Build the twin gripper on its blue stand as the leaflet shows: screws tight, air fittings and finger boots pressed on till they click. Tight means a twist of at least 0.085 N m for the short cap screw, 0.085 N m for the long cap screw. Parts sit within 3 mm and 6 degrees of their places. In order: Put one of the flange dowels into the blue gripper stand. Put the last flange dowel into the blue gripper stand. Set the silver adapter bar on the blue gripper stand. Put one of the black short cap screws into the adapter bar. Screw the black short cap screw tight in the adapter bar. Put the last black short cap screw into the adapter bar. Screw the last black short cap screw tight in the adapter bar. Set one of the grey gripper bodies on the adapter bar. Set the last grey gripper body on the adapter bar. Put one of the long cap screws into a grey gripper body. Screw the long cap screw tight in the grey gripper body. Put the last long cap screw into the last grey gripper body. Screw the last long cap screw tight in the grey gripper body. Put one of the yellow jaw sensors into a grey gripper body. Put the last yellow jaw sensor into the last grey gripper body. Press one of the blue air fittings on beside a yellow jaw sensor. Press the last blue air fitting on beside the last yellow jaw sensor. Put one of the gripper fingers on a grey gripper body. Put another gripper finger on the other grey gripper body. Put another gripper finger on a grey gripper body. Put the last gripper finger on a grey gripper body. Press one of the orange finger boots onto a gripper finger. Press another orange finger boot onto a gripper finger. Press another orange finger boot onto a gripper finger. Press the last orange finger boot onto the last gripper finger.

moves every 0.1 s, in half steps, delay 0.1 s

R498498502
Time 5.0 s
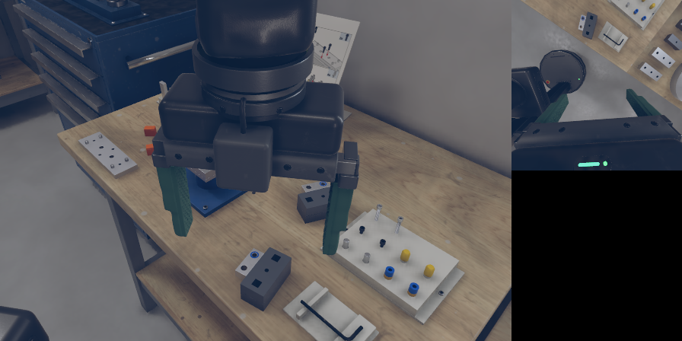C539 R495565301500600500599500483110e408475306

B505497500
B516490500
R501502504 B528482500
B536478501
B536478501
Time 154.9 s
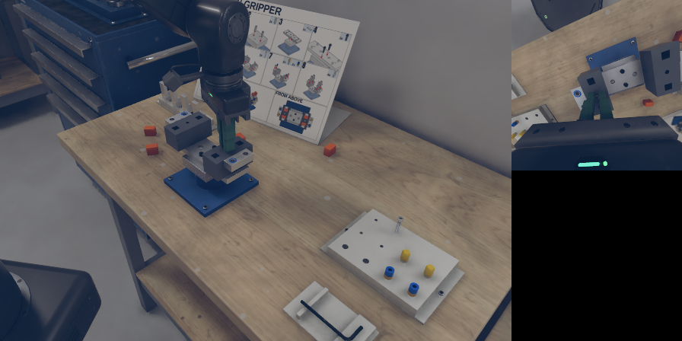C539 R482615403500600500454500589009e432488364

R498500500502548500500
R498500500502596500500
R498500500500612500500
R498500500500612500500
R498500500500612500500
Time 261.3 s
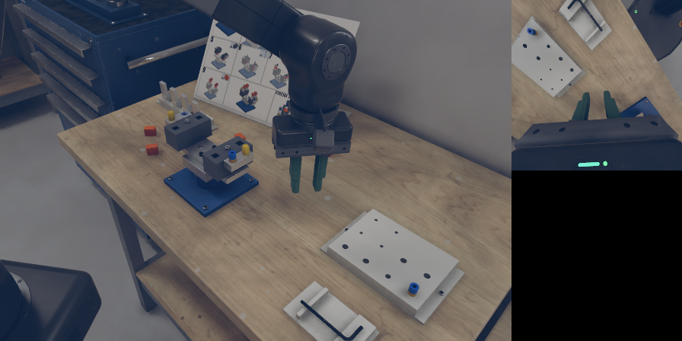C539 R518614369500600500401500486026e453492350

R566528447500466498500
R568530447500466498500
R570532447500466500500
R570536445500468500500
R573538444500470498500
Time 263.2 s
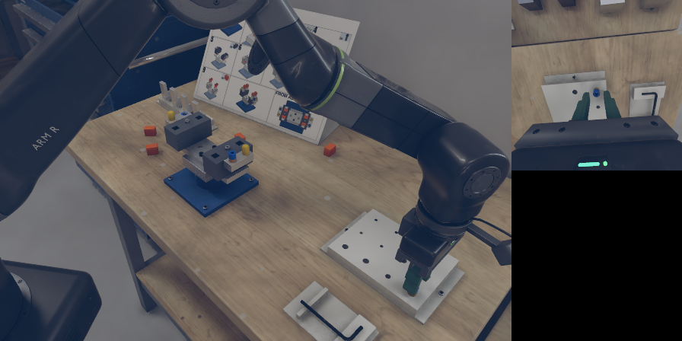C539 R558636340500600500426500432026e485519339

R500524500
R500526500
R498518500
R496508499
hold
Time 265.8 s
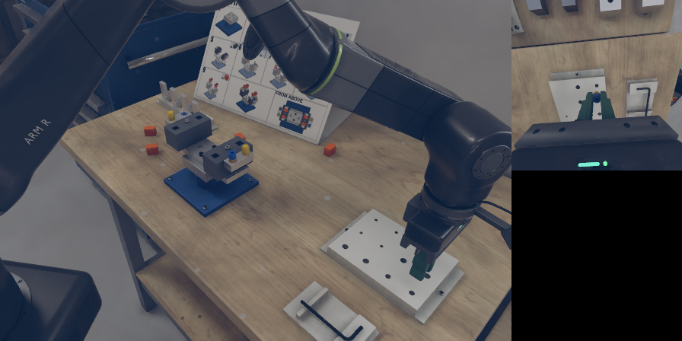C539 R558629340500600500426500432013e482516339

R479468519500494500500
R460458537500490500500
R442458552500488500500
R432460563500484500500
R428464566500482500500
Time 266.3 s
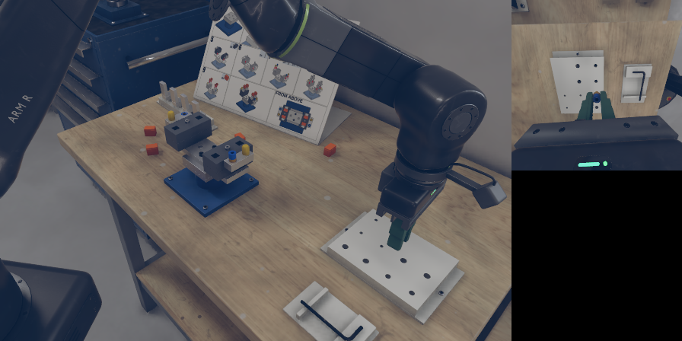C539 R548620350500600500432500426013e474508342

R426468566500480500500
R426472566500478502500
R426474568500478502500
R426474568500478500500
R426476568502476500500
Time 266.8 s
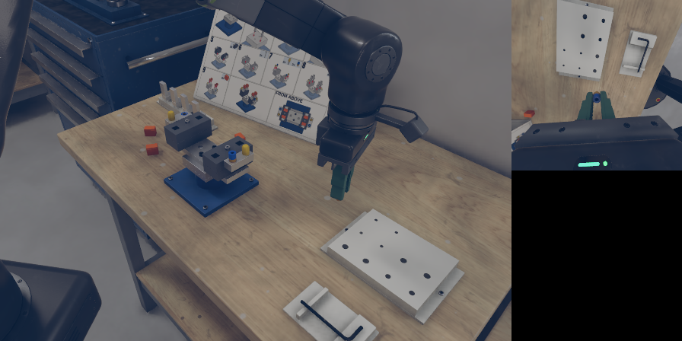C539 R528612369500600499449500414013e459496350

R425478570502476500500
R425480570500474500500
R424480568500474502500
R426482568502474502500
R425484570502474500500
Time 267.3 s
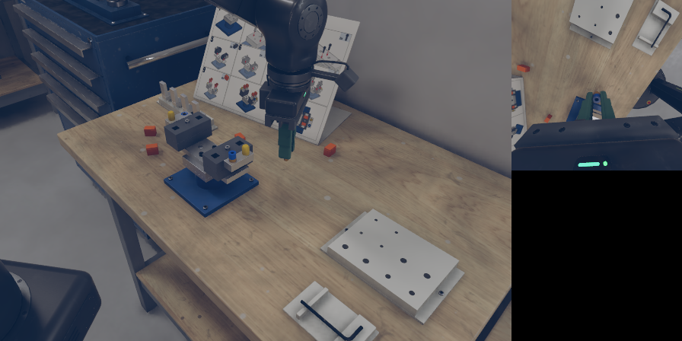C539 R507606388500600500471500404013e444489356

R423484570500476500500
R424486568500476500500
R425488570502476500500
R423490570502476502500
R423494570500476502500
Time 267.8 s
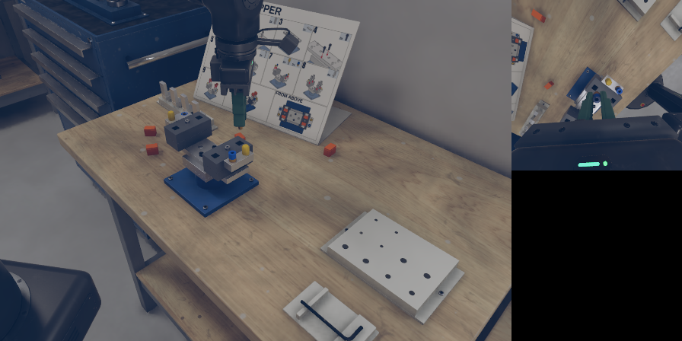C539 R486603408500600500495500400013e432486361

R423496570500478500500
R424500568500480500500
R424504568502482500500
R428514566502484500500
R435524559500486500500
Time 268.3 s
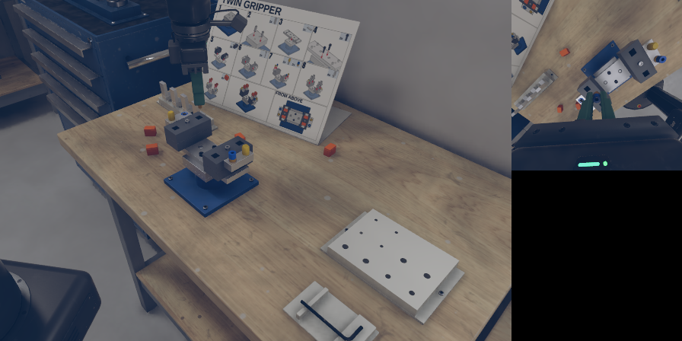C539 R465603428500600500515500401013e422487369

R454530540500490502500
R477530521502494502500
R491520505502496500500
hold
R498498498
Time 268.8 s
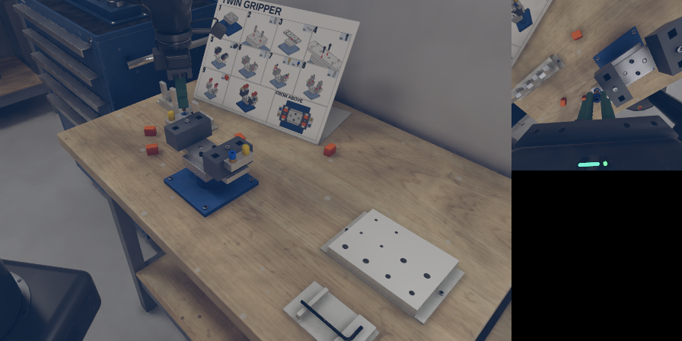C539 R457611436500600500522500402013e419491377

hold
hold
R500504498
R500508498
R500512498
R498514498
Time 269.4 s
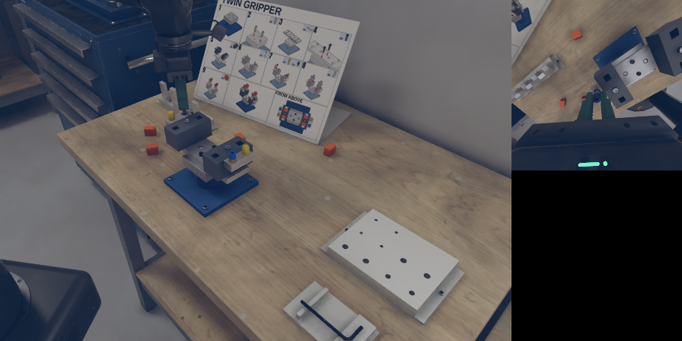C539 R457612436500600500522500402013e419492378

R498508498
hold
hold
hold
hold
hold
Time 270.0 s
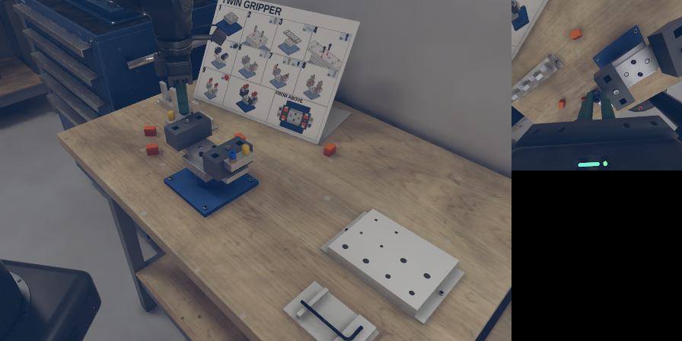C539 R457613436500600500522500402013e419493379

hold
R500498498
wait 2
R498500498
R498504498
R498510498
R500514498
hold
R500510498
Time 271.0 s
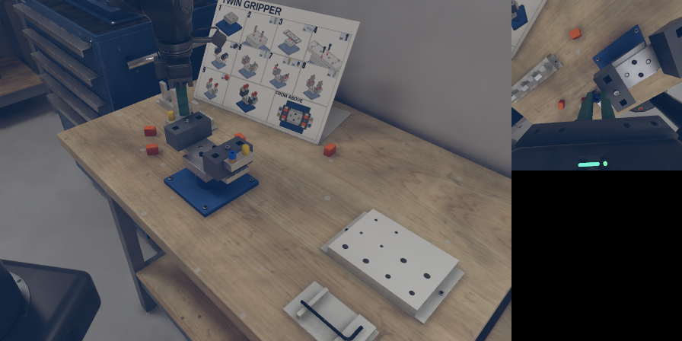C539 R457615436500600500522500402013e419493379

hold
hold
R500502498
R500496498
R500494498
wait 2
R500494498500500500515
R500494498500500500513
hold
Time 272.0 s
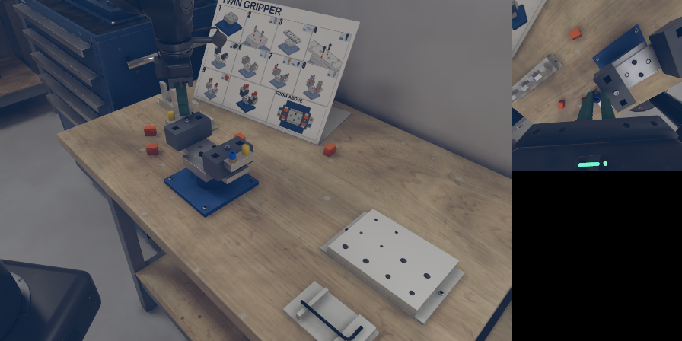C539 R457615436500600500522500402013e419493379

hold
hold
R498498498
hold
hold
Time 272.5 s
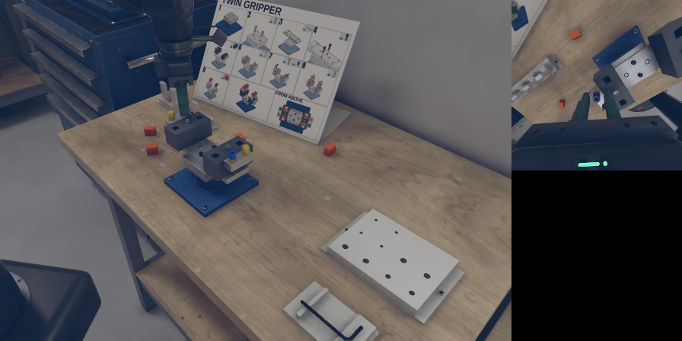C539 R457614436500600500522500402026e419493379

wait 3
R498482498
R498466502500502500500
R497464518500514500500
R498474540500528500500
R497492566500546500500
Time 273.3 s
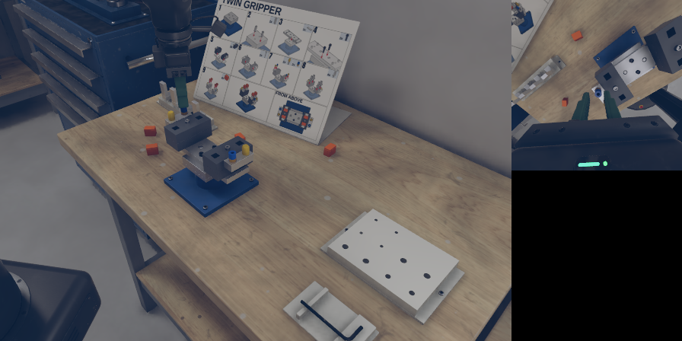C539 R457609438500600500517500401026e418491377

R496508586500564500500
R495522592500574500500
R495534588500578498500
R495546578502574498500
R495554566502564500500
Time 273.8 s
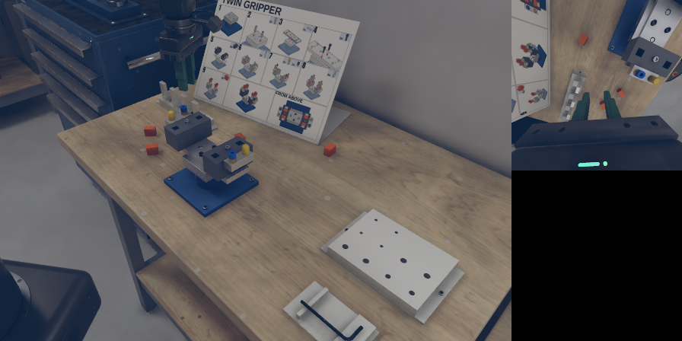C539 R456612460500600499458499409026e419503392

R498550540502544500500
R499540518502526500500
R499520504
R498506500
R498498498500500498500
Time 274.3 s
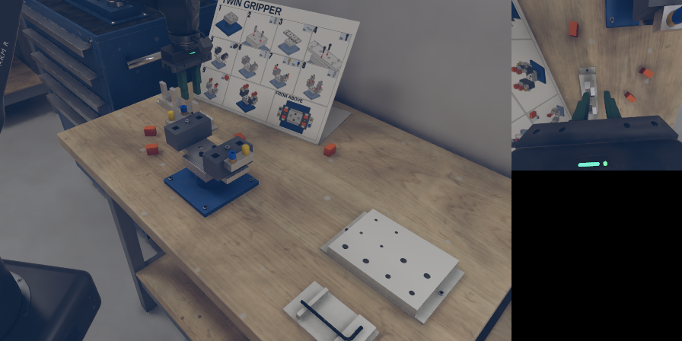C539 R456624471500600500428499431026e420514402

hold
hold
R507514505500502500500
R514530512500504500500
R511534508500504500500
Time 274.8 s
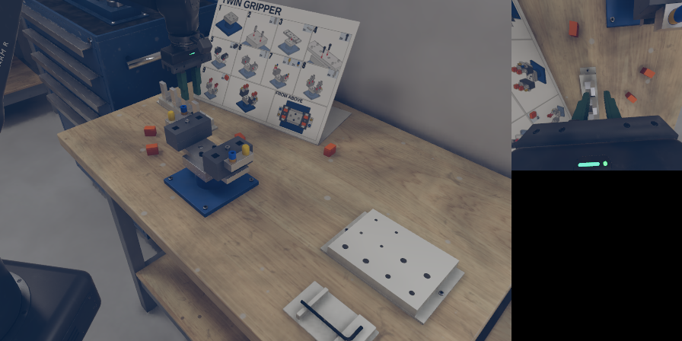C539 R456625471500600500427500431026e420516403

R504528501
R500524498
R498520498
R498510498
hold
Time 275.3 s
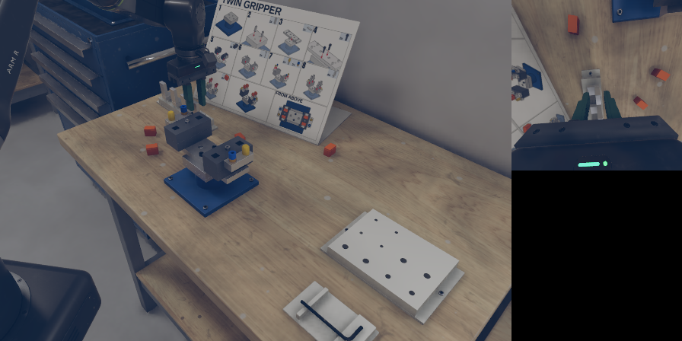C539 R458633473500600500426500433026e422521406

hold
R500498498502500500474
hold
R498498498500500500500
R498498500
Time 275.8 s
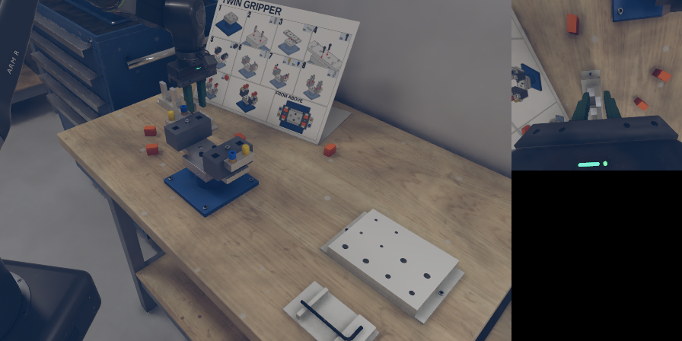C539 R458634472500600500426500433022e422521406

hold
hold
R498496498
R498484498
R500468498
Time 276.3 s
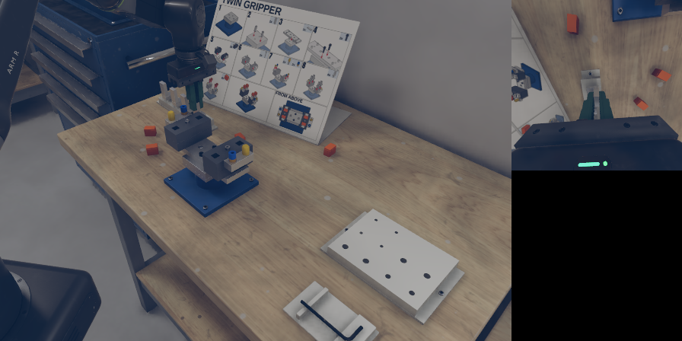C539 R458633473500600500426500433009e422521406

R500456498
R498452498
R498458498
R498468500
R500484500
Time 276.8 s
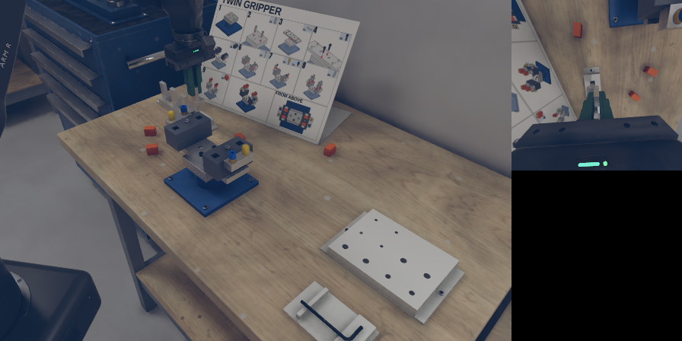C539 R458622472500600500426500433009e421516402

R500494498
hold
hold
R499482490
R501464476
R505446452
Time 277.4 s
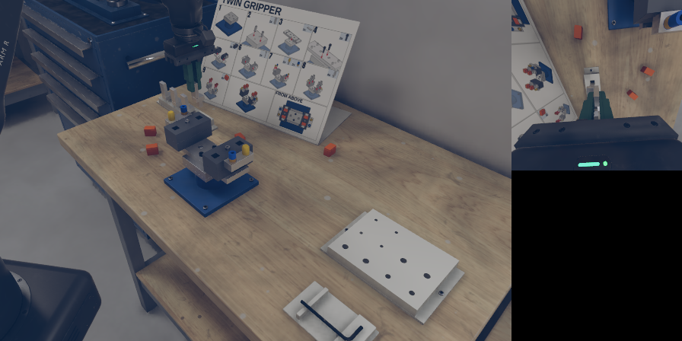C539 R458619471500600500426500433009e421514401

R508438432
R509438421
R508444414
R511448411
R511454409
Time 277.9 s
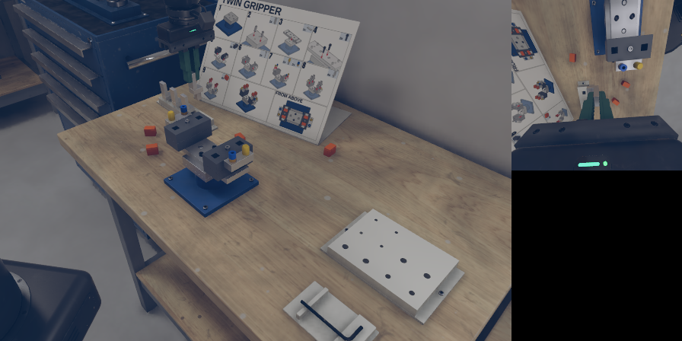C539 R461603451500600501426501433009e420497385

R511468409
R510484415
R507506440
R503522468
R500516488
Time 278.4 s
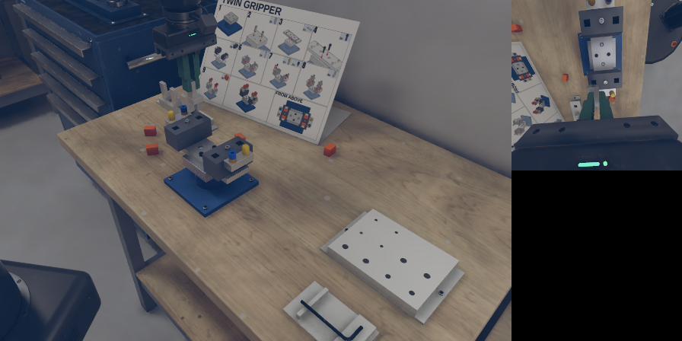C539 R463599431500600500426500433009e419487369

R499504496
hold
hold
R498502498
R498508498
R498512498
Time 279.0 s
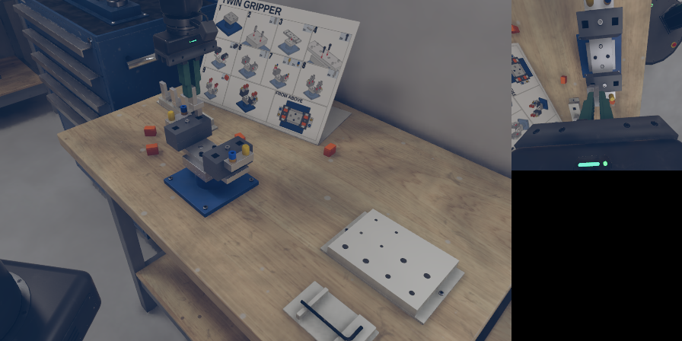C539 R463601430500600500426500433009e420487370

R500512498
R498506498
R498502498
hold
hold
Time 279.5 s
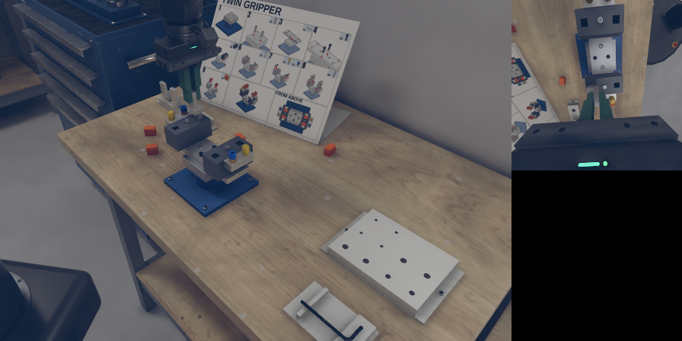C539 R463604430500600500426500433009e420488371

R498510500
R498520498
R498516498
R498508498
hold
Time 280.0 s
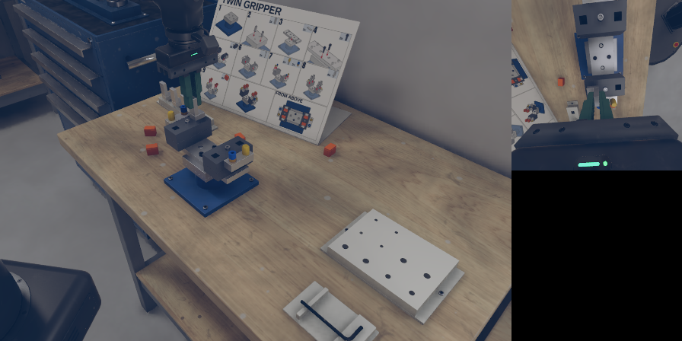C539 R463608430500600500426500433009e421489373

hold
R500500498500500500516
hold
hold
hold
hold
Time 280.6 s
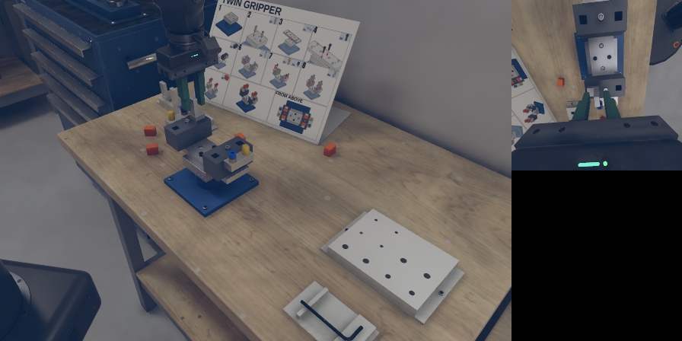C539 R464608430500600500426500433025e421489373

hold
R498474498
R498454502
R494454515
R489468533
R482490558
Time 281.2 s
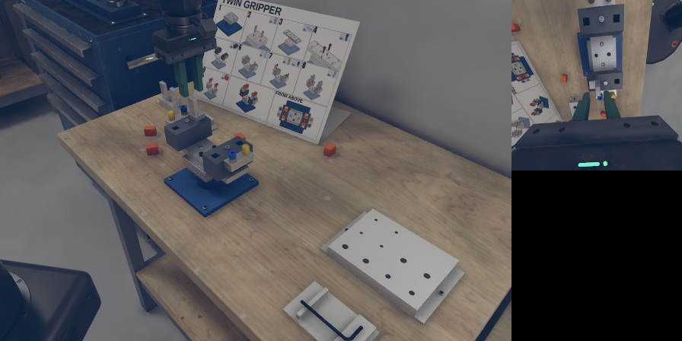C539 R463600432500600500426500433025e419487370

R477512577500498500500
R476528585
R476536585
R476540583
R476544581
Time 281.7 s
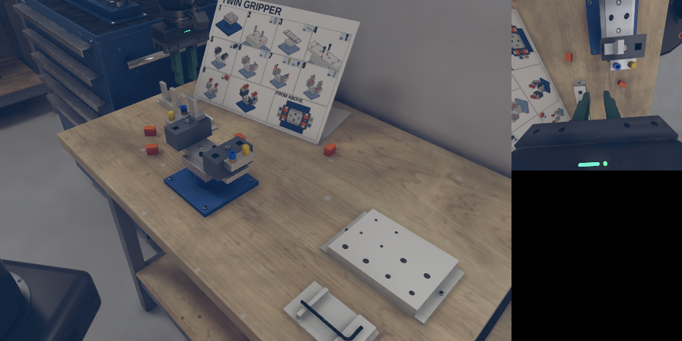C539 R457606455500600499427500432025e419497384

R476548579
R477550575
R480552572
R483554564
R486546544
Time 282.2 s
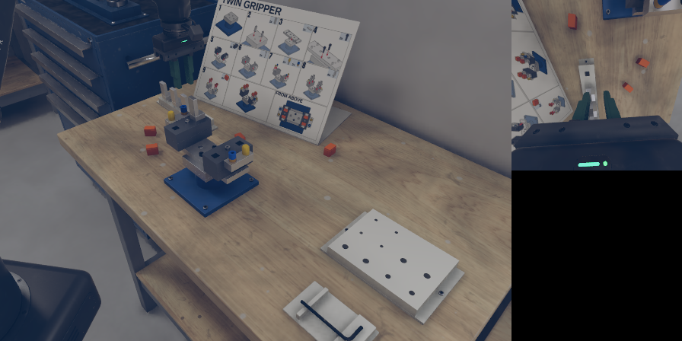C539 R451620476500600499427500432025e417514402

R492534525
R497516510502498500500
hold
hold
R500516498500502500500
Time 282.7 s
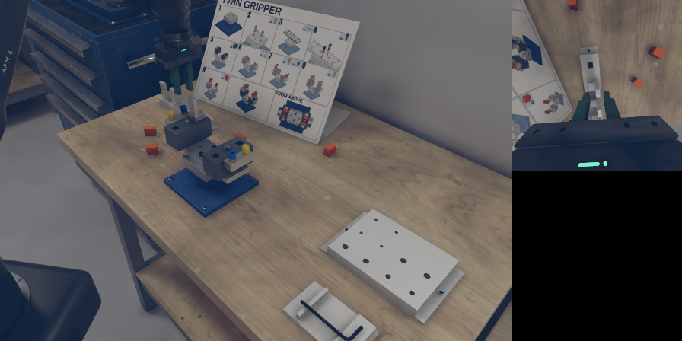C539 R449626482500600500427500431025e417522408

R500532498
R500534498500502500500
R498524498
R498512498
hold
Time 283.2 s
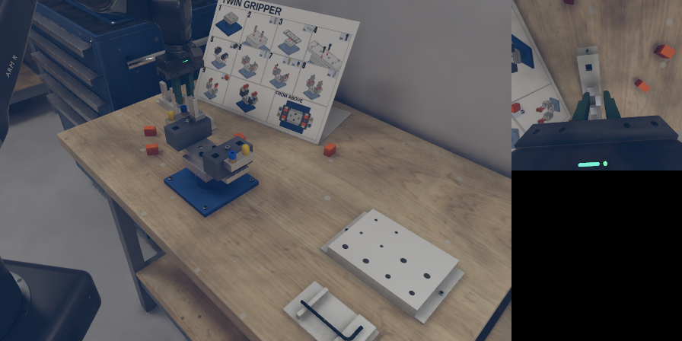C539 R449634482500600500426500433025e417525410

hold
R500498498500500500475
hold
hold
hold
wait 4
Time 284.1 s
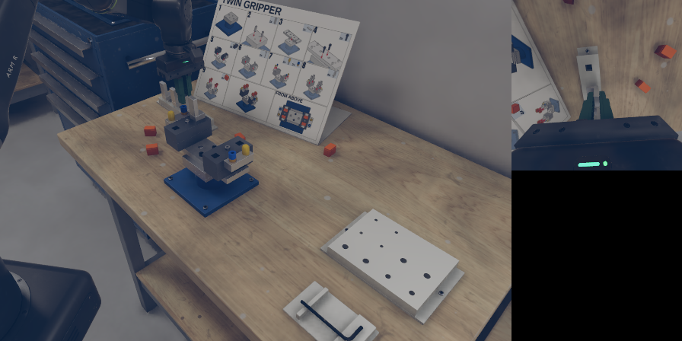C539 R450634482500600500426500433009e417526410

R498496498
R498484498
R498468500
R500456498
R500452498
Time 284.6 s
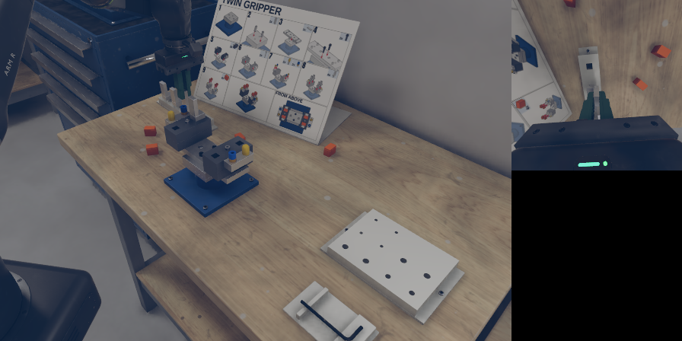C539 R449629482500600500426500433009e417524409

R500458498
R498468498
R498482500
hold
hold
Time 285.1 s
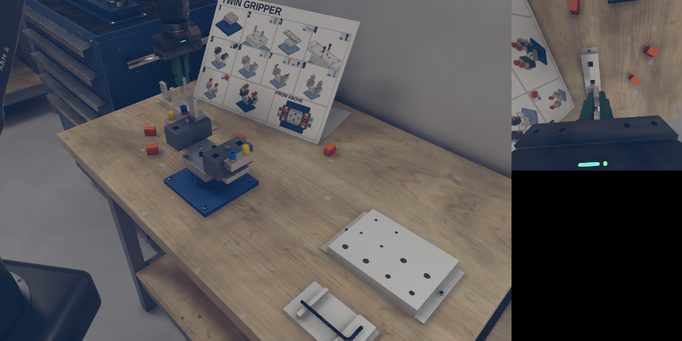C539 R449621482500600500426500433009e417520406

hold
R507490481
R518478460
R529466440
R535460422
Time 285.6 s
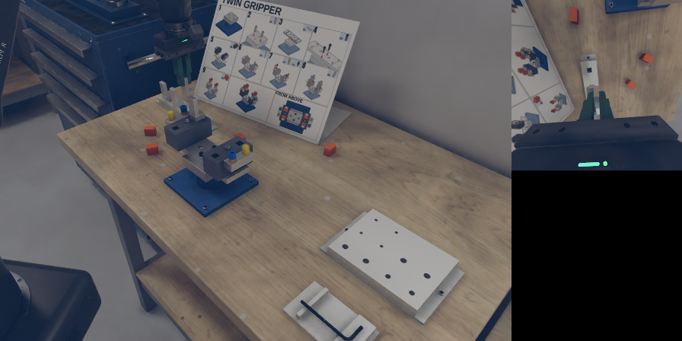C539 R452618476500600500426500433009e417516404

R539456413
R541456411
R541458411
R541458409
R541460409
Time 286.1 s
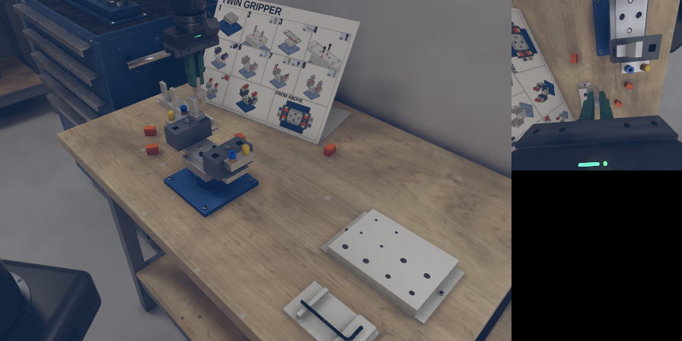C539 R464607452500600500426500433009e422500387

R541462409
R542464407
R544466407
R544472405500502500500
R542480405
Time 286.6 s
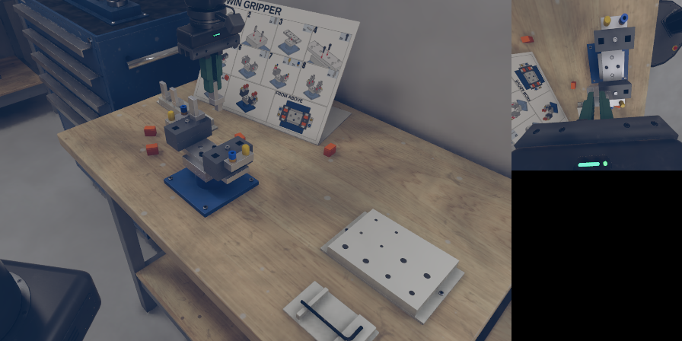C539 R476597427500600500426500433009e425489370

R541492409
R538506417
R525522441
R512530469
R503520490
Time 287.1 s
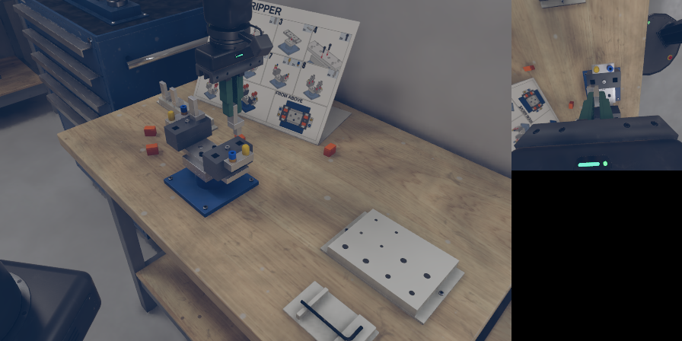C539 R485599406499600500426500433009e428484359

R498506498
hold
hold
R500502498
R500508500
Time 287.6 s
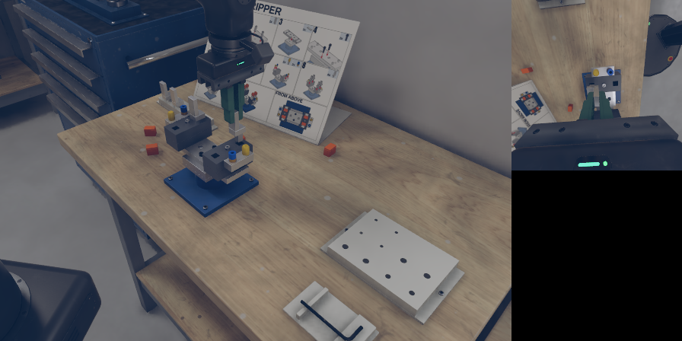C539 R486601406500600500426500433009e429485360

R498512500
R498512500
R498506498
hold
hold
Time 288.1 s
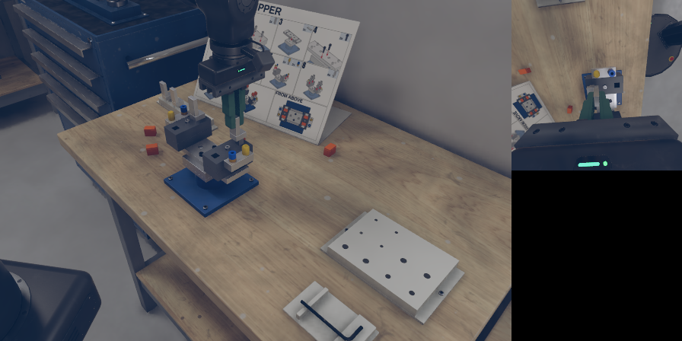C539 R486604406500600500426500433009e431486361

hold
hold
hold
R496500499
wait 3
R498510498
R498520498
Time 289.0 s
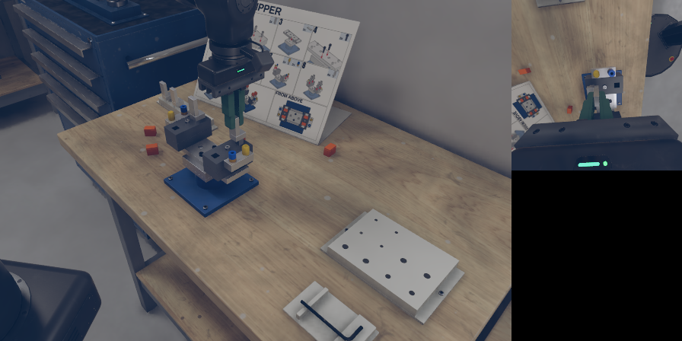C539 R486604406500600500426500433009e431486361

R498518498
R498508498
R496502497
hold
hold
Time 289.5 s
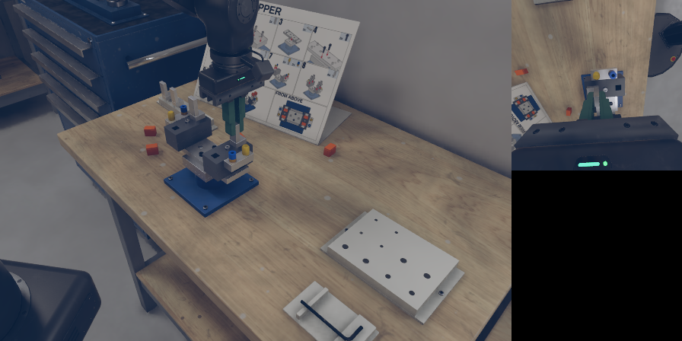C539 R486608406500600500426500433009e432487363

R498500498500500500516
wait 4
R498498500
hold
hold
hold
